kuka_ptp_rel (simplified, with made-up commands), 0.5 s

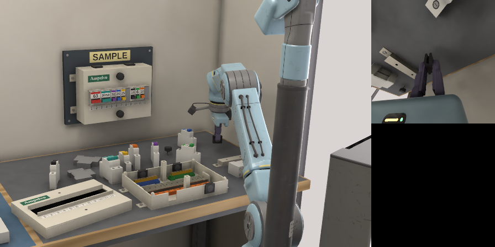R joints 36 46 -9 59 -19 89 61, 554 -412 66, 1 0 -100, 75 -66 0, 12. Torso joints 393. Base. Camera -511 980 621, 63 -72 -28, -75 -66 4

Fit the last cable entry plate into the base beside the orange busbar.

PTP_REL {A1 -7.47, A2 -17.84, A3 0.47, A4 25.62, A5 1.47, A6 -10.04, A7 3.14}
GRIP(7.0)
